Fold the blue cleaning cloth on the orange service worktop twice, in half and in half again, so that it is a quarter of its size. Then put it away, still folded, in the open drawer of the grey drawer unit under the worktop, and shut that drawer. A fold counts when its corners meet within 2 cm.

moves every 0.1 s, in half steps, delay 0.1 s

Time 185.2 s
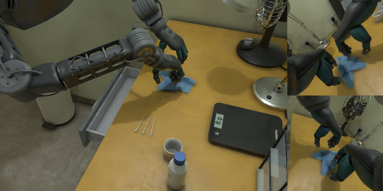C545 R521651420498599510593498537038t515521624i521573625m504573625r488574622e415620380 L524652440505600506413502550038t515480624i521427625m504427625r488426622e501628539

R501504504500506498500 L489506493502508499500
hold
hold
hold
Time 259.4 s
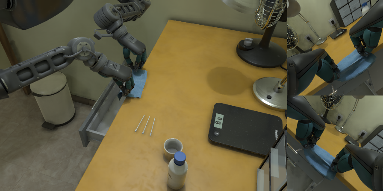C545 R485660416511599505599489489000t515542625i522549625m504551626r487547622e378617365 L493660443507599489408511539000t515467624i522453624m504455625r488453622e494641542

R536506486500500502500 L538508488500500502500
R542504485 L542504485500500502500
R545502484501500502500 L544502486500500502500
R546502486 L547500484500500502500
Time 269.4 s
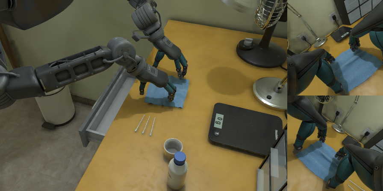C545 R513656407503600508599498490083t515497624i521596625m504595626r488596622e402616371 L524656434498600492408501539095t515509624i521398625m504398626r487397622e499632537

R518470494 L516470493
R509482496 L509482496
R502492499
hold
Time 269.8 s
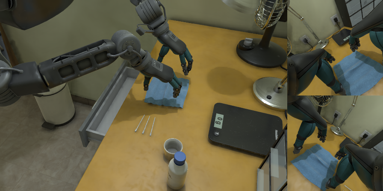C545 R516650406503600508599498490084t515497624i521596625m504596626r488596622e406614372 L527651433498600492408501539096t515509624i521398625m504398626r487397622e500629535

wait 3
L500500500
L502500500
hold
hold
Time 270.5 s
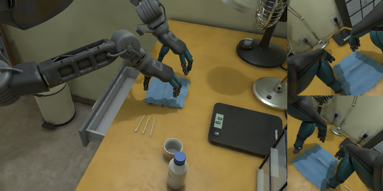C545 R516650406503600508599498490084t515497624i521596625m504596626r488596622e406614372 L527651433498600492408501539096t515509624i521398625m504398626r487397622e500629535

hold
L510496500501500502500t500492500i500505500m500506500r500507500
L523494499503500507500t500487500i500510500m500511500r500511500
L539488499504500511500t500488500i500511500m500511500r500511500
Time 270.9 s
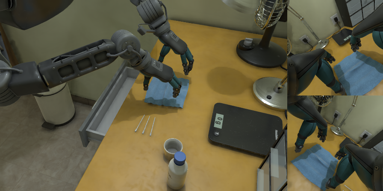C545 R516650406503600508599498490084t515497624i521596625m504596626r488596622e406614372 L529651433496600493408499539082t515501624i521404626m504404626r487404622e501628534

L554484498507500516500t500495500i500510500m500510500r500504500
L566482499508500518500t500496500i500504500m500505500r500505500
L570480500508500520500i500503500m500503500r500504500e510454467
L566482499508500520500t500493500i500500499r500504500e507452463
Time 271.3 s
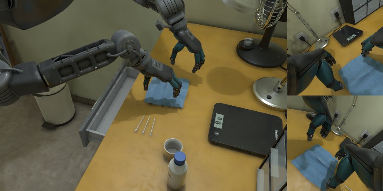C545 R516650406503600508599498490084t515497624i521596625m504596626r488596622e406614372 L539648433485599498409487539067t515494624i521412626m504413626r487410622e502623530

L562482500506500518500t500499500i500501500e505452462
L547488501505500512500
L531490501503500507500i500501500
L515496499
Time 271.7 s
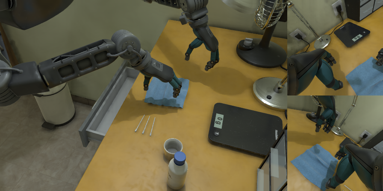C545 R516650406503600508599498490084t515497624i521596625m504596626r488596622e406614372 L550645433474597503411475538064t515492624i521413626m504413626r487413622e503614522

hold
L500500500500500500500
hold
Rt500505500i500495500m500496500r500496500 L500502500t500502500i500498500m500499500r500499500
R504504499 L490508500499500496500
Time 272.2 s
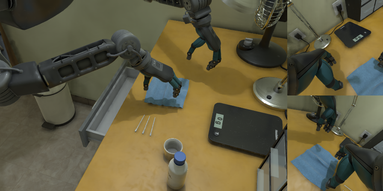C545 R516650406503600508599498490084t515497624i521596625m504596626r488596622e406614372 L551644433473596503411474538064t515493624i521414625m504413626r487413622e503612521

R509510496t500505500i500495500m500496500r500496500 L478518499498498491500t500501500
R514518495500502500500t500501500i500499500m500500499r500496500 L462530497495498485500
R518522494t500508500i500495500m500498499 L449540496492498480500
R520524492t500502500i500498500m500497500 L441546496491498477500
